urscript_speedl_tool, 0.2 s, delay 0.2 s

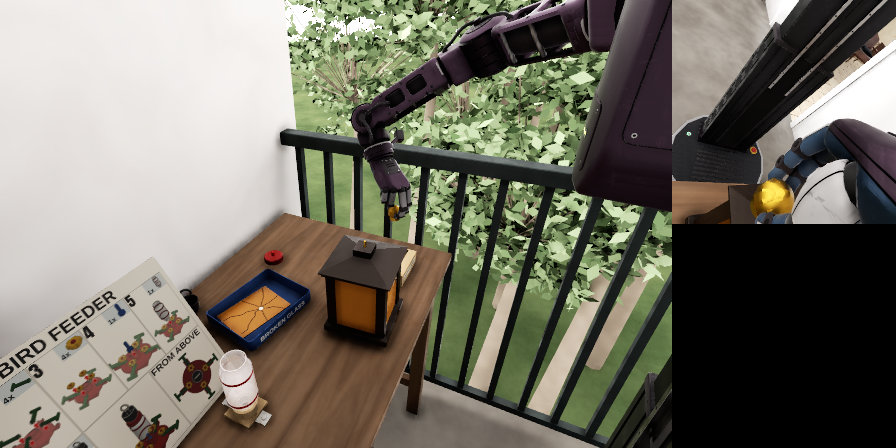R 115 425 731, -1 100 0, 46 0 -89, 22, tips 13 21 104, 20 56 106, 5 56 105, -8 36 47, -18 35 43. Base. Camera 1450, -2 53 85, 100 4 0

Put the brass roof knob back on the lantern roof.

speedl(in_tool([-0.098, -0.023, -0.012, 0.01, -0.02, -1.91]), a=5)
rq_move(232)
set_thumb([0.000, 0.000, 0.000])
set_index([0.000, 0.000, 0.000])
set_middle([0.000, 0.000, 0.000])
set_ring([0.000, 0.000, 0.000])
set_little([0.000, 0.000, 0.000])
set_base([0.000, 0.000, 0.00])
